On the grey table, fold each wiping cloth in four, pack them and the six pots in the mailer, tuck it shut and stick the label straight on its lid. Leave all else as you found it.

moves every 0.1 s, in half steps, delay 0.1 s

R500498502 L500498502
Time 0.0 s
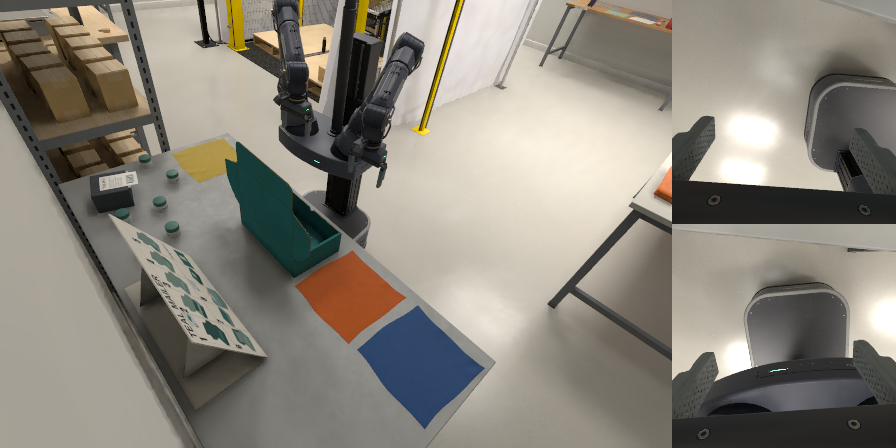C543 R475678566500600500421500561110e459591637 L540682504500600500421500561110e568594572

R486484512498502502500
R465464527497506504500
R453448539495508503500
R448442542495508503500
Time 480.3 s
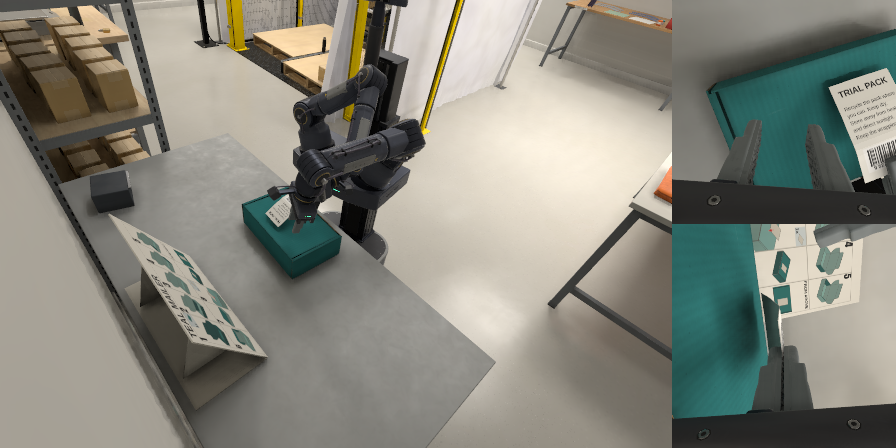C543 R483683469424520438484402487000e540621564 L484678436481597514468480593036e558621475

R499520504 L471512542494480487500
R503518505e509514495 L468516543494480485500e468498509
R505516507e511514498 L468520545494480485500
R505514507e508512499 L468524545494480487500
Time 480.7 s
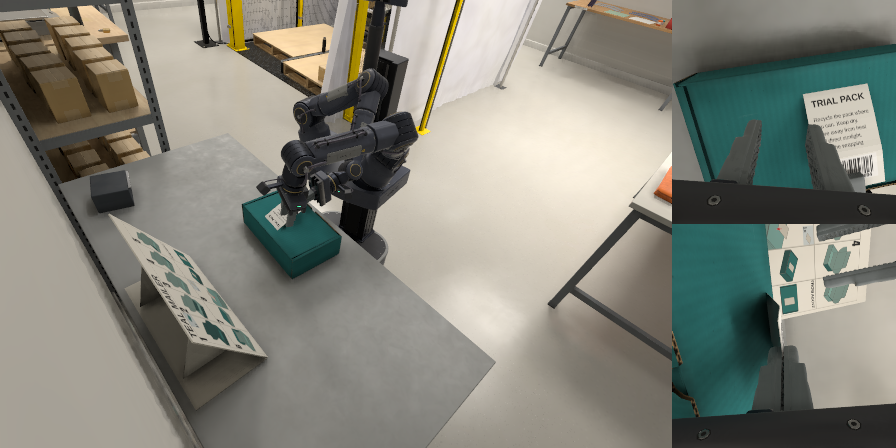C543 R483688469424520438484402487000e542624562 L478681445489599508454488588036e553619478

R503514507e507510497 L470526544494482489500
R503514505e505510495 L470532546493482491500
R503512505e505508497 L470538546491484490500
R501508504e503506496 L480528533495490493500
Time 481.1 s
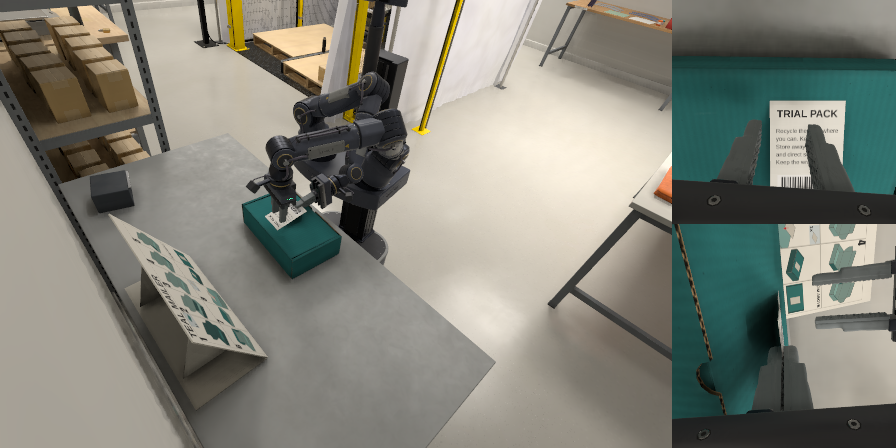C543 R484691470424520438484402487000e543626562 L472687454497600502441496581036e546619481

Re502502498 L491512515
L499500504500498500500
hold
hold
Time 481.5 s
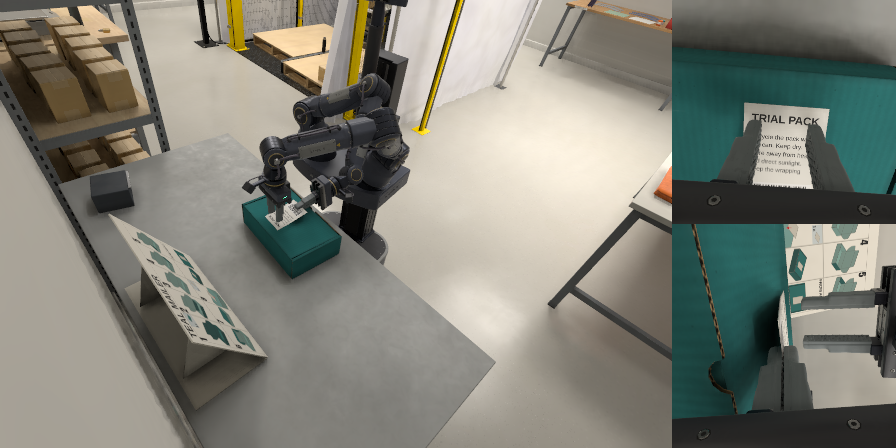C543 R484692470424520438484402487000e544627562 L469691457500600500437500578036e542619482

L500510502
L500522502
L500526502
L500520502
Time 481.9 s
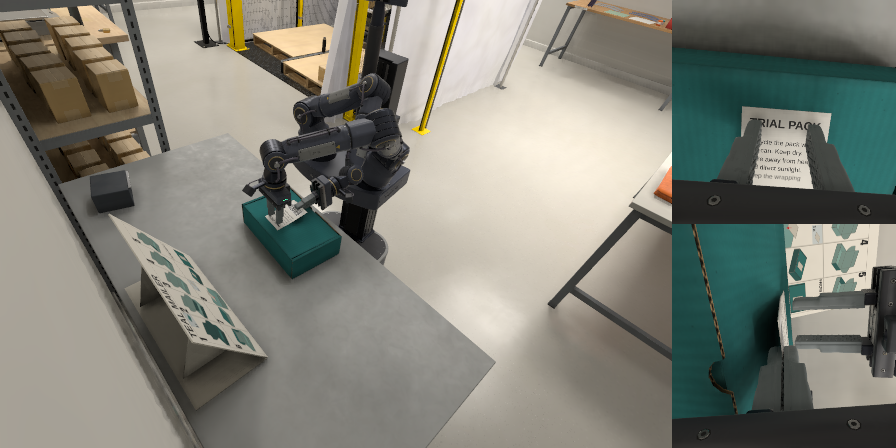C543 R484692470424520438484402487000e544627562 L469694457500600500437500578036e542619481

L502514502
L502510502
L500506502
L500508502
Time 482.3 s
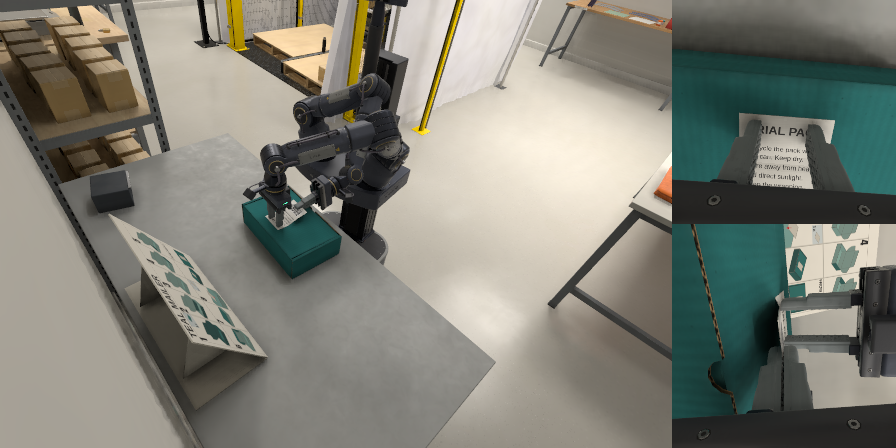C543 R484692470424520438484402487000e544627561 L469696457500600500437500578036e542620481

hold
hold
R500498502500500500513
hold
hold
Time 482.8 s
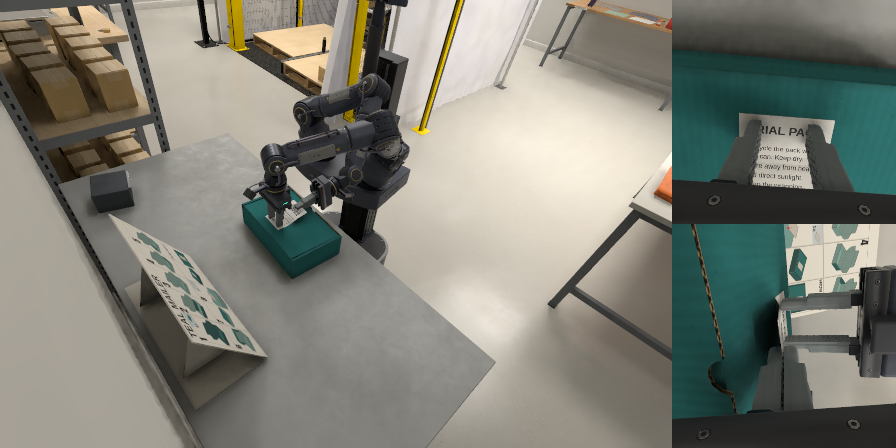C543 R484692470424520438484402487000e544627561 L469696457500600500437500578036e542620481

hold
hold
hold
hold
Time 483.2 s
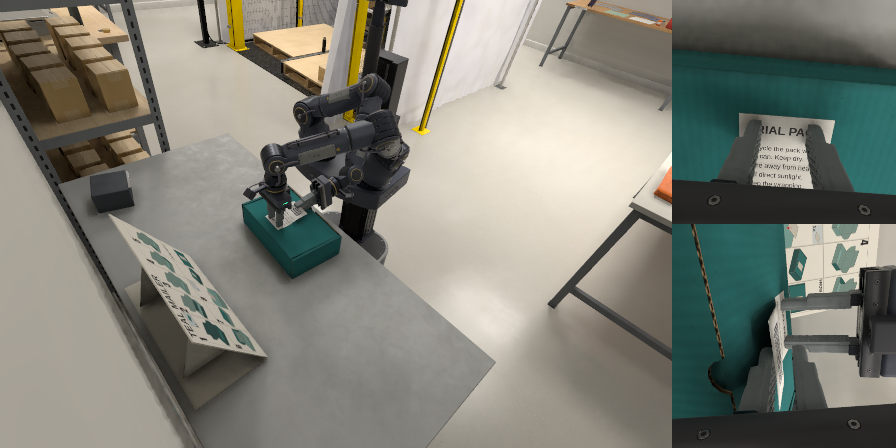C543 R484692470424520438484402487013e544627561 L469696457500600500437500578036e542620481

hold
Re490494496
Re472480487
R500500502e457472481
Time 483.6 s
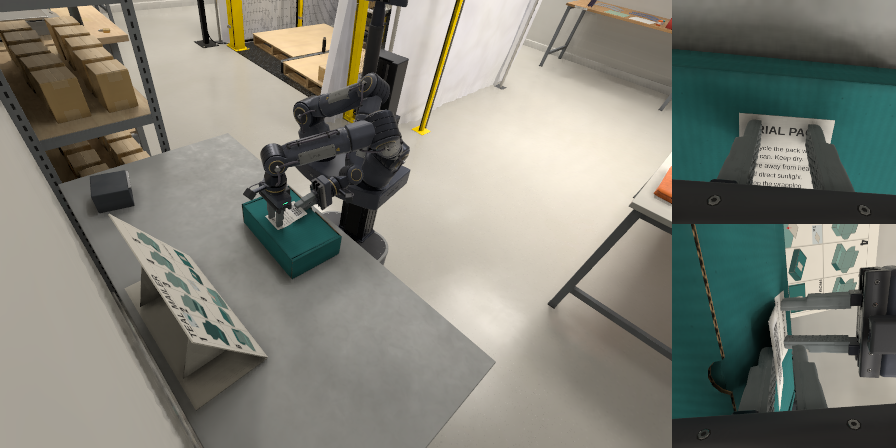C543 R484692470424520438484402487013e543626561 L469696457500600500437500578036e542620481

Re451470478
R503498505e456476482
R513496508
R520496514
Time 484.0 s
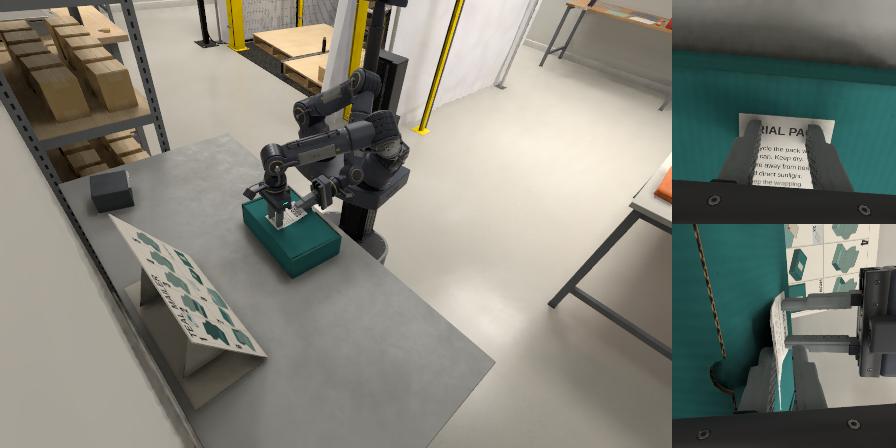C543 R485692470424520438484402487013e534621557 L469696457500600500437500578036e542620481

R523494518
R520492524
R515492529500498498500
R508490536502494498500
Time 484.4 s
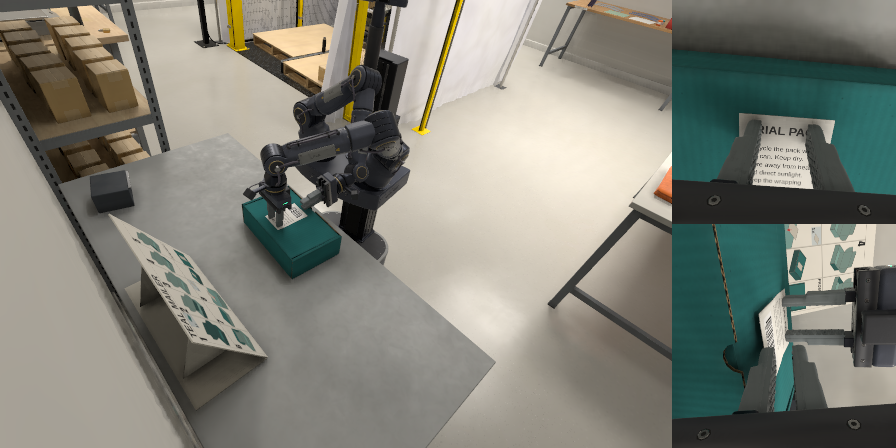C543 R489691474424520438484402487013e534619559 L469696457500600500437500578036e542621481

R494486546502490498500
R480482556503488496500e471452538
R472480558503488494500e453444537
R468478557505490495500
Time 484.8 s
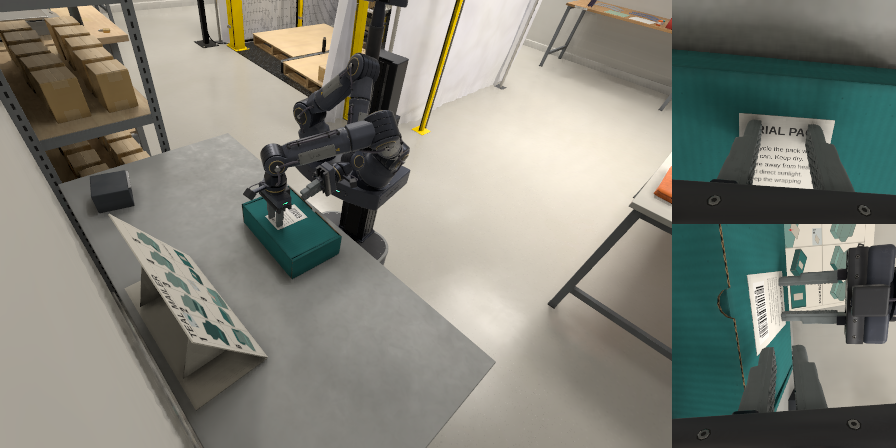C543 R487688484429523433483403484013e532612567 L469696457500600500437500578036e542620481

R461476560507490495500
R454474565507488495500
R450476567505488495500
R444472570505490495500
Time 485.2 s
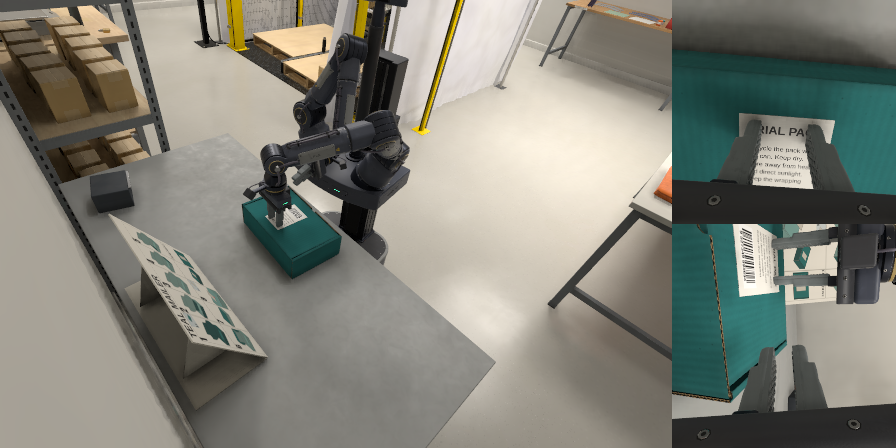C543 R479684497437529428481404478013e520601577 L469696457500600500437500578036e542620481

R435468572505490495500
R438470567505490495500
R465484539
hold
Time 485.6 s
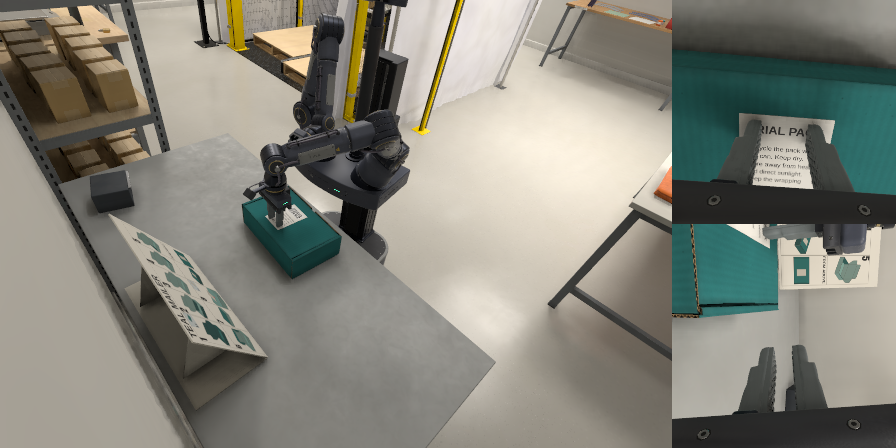C543 R467678510443534425479406473013e501591592 L469696457500600500437500578036e542620481

R500500500
hold
R500500502500500500500
hold
L499506504
L501494506
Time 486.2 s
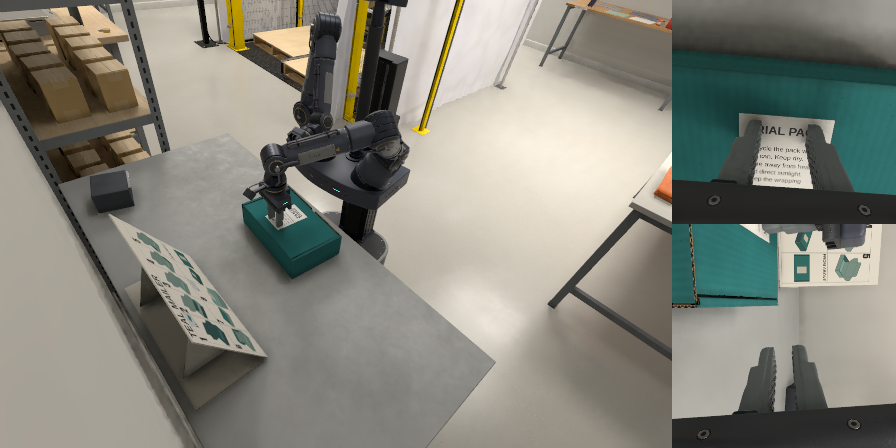C543 R466678510443534425479406473013e498590594 L469696457500600500437500578036e542620481

L505484509
L513478516
L523484522
R502498502 L529496523
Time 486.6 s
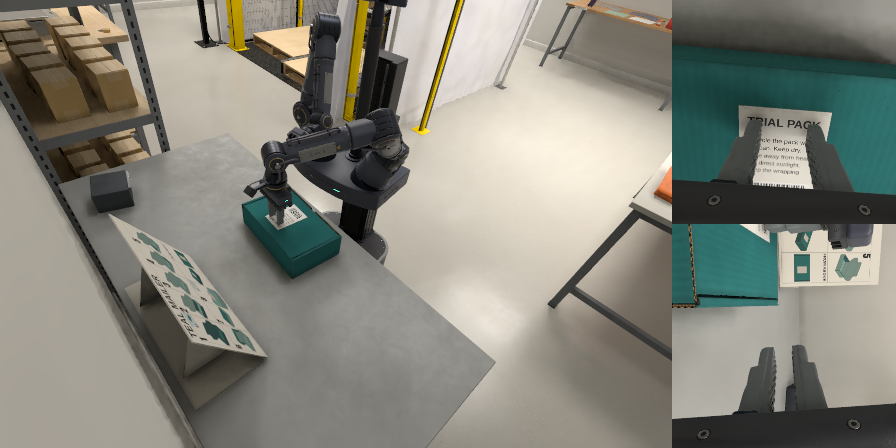C543 R466678510443534425479406473013e498590594 L470694459500600500437500578036e543619482

L527508521
L516514515
L507516507
L502514502
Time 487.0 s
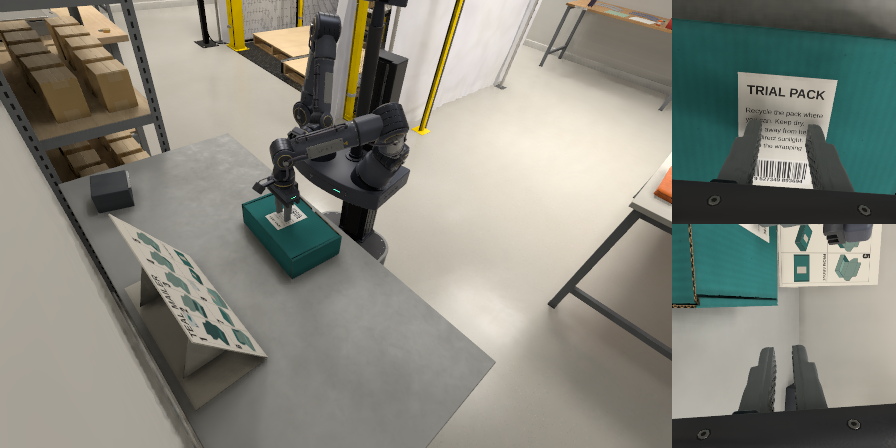C543 R466678510443534425479406473013e498590594 L475695463500600500437500578036e547616483

L500510500
hold
hold
hold
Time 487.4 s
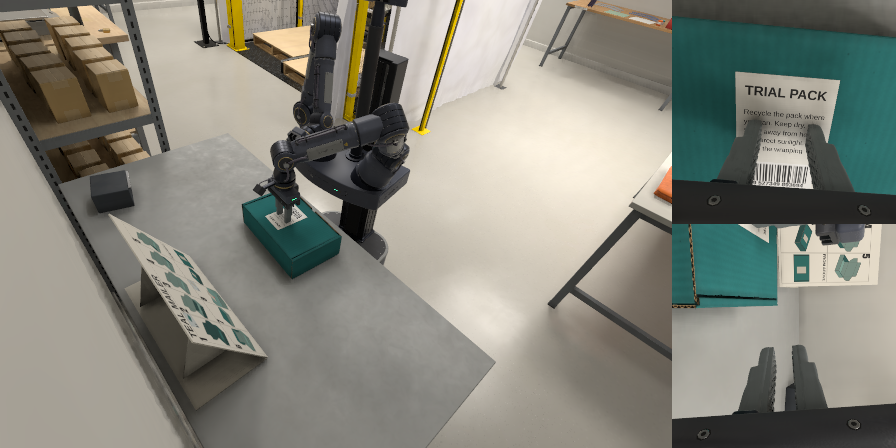C543 R466678510443534425479406473013e498590594 L475697463500600500437500578036e547616483

L502504500
L502494502
L505484505
L514478513
L521482518
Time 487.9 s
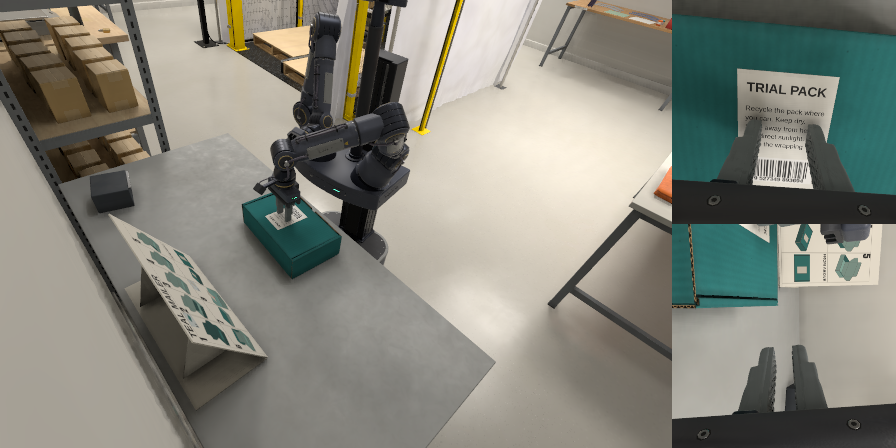C543 R466678510443534425479406473013e498590594 L475695463500600500437500578036e548615483

L523496520
L521506518
L514514513
L505516507
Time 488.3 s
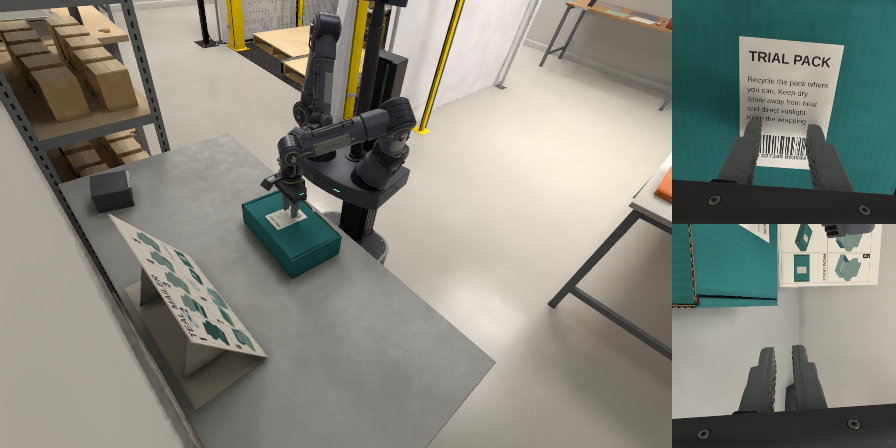C543 R466678510443534425479406473013e498590594 L480695467500600500437500578036e552612485

L501516504
L502510502
hold
hold
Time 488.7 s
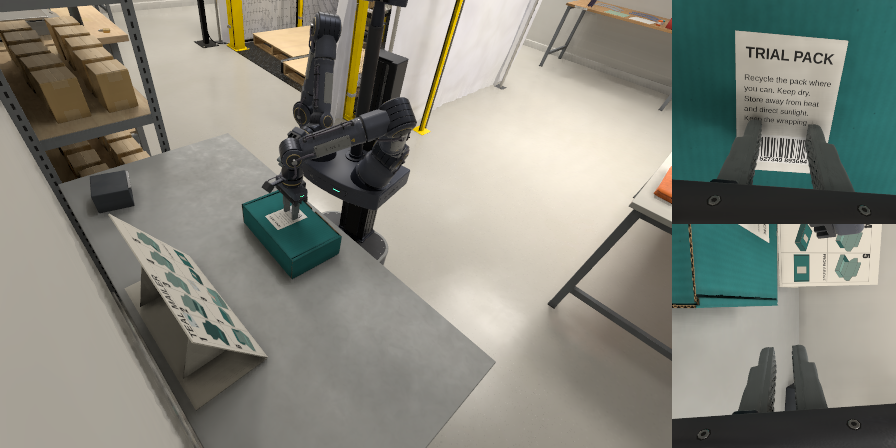C543 R466678510443534425479406473013e498590594 L480697467500600500437500578036e552612485

hold
L502502502
L502492502
L505482505
L512478510
L519484517
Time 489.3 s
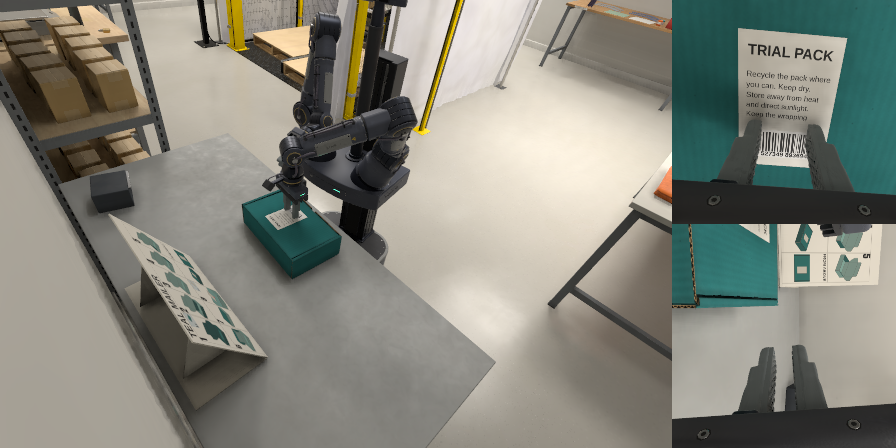C543 R466678510443534425479406473013e498590594 L481695468500600500437500578036e553612486

L523496518
L519506517
L512514510
L505516505
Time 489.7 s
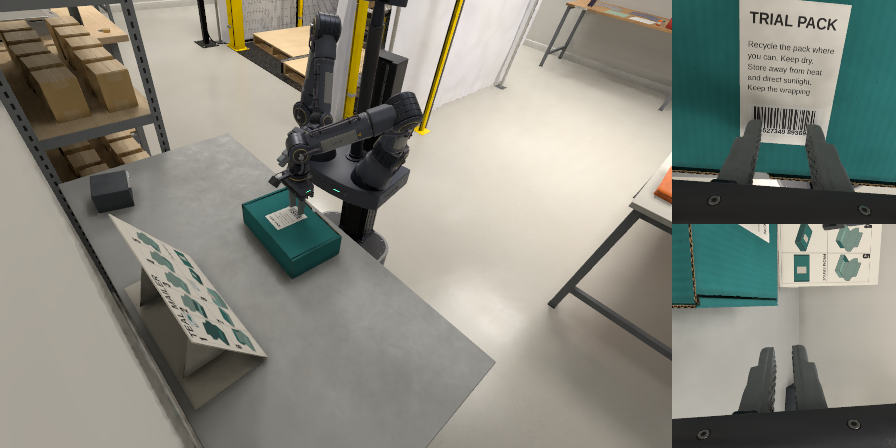C543 R466678510443534425479406473013e498590594 L485695471500600500437500578036e556609488

L502516502
L500510502
hold
hold
L502506502
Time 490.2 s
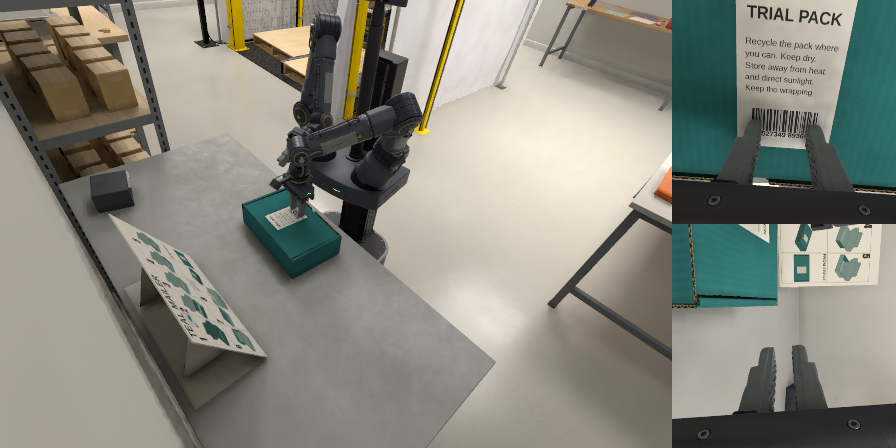C543 R466678510443534425479406473013e498590594 L485697471500600500437500578036e556610487

L502508502
hold
L502506502
L502496502
L502482502e506500499
L502462502
L504450501
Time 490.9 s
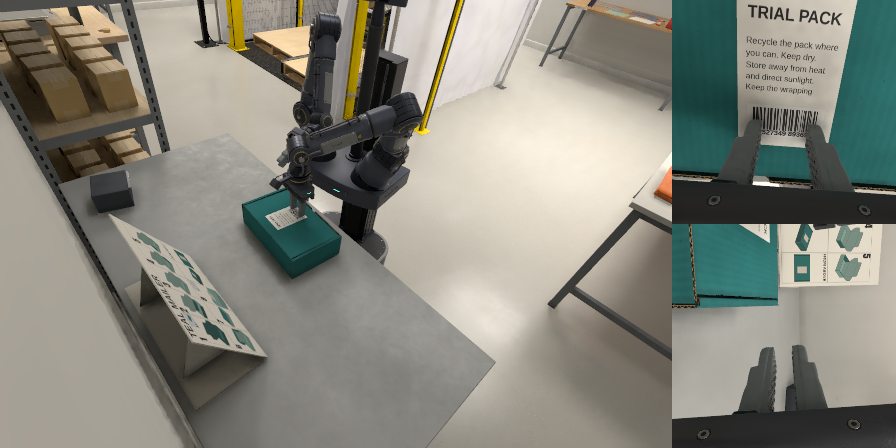C543 R466678510443534425479406473013e498590594 L485696471500600500437500578036e557609487

L502462502
hold
L500498502
hold
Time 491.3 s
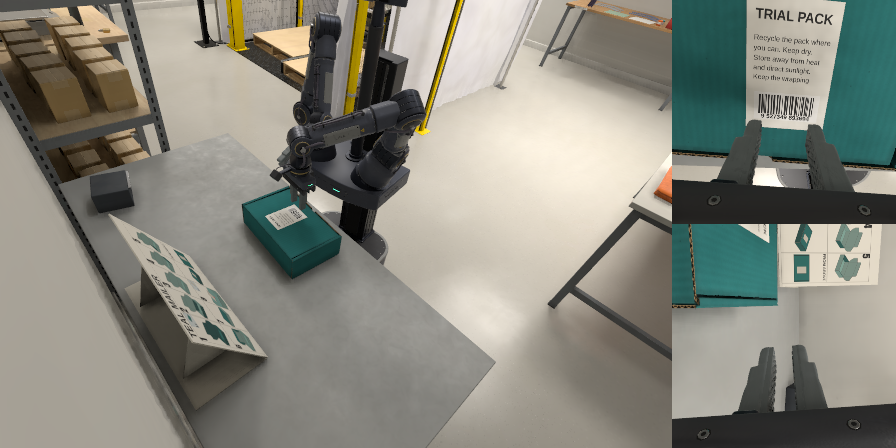C543 R466678510443534425479406473013e498590594 L486689471500600500437500578036e558608489

hold
hold
R483488515500500500540 L518466487500508500540
R465478529500502500540 L536436469500516500540
R456474535500504500540 L547428461500520502540
